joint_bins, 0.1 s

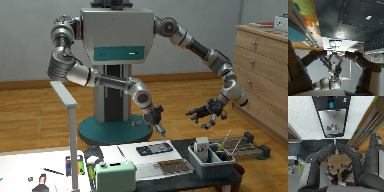R joints 75 10 -106 97 82 -46 -102, 476 128 83, -14 46 -87, -98 -17 7, 0, tips 0 -10 144, 23 87 141, 0 7 146, -23 87 141. L joints 4 58 -20 91 -75 67 3, 451 320 96, 9 -72 -69, 99 12 0, 39, tips 0 29 129, 23 -103 129, 0 -28 131, -23 -99 132. Torso joints 308. Camera 1861 -316 748, -92 24 -32, 24 97 2

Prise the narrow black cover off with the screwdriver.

128 128 128 129 128 128 129 0 128 128 128 128 128 128 128 128 128 128 128 128 128 128 128 128 128 128 128 81 128 128 128 128 128 128 128 128 128 128 128 128 128
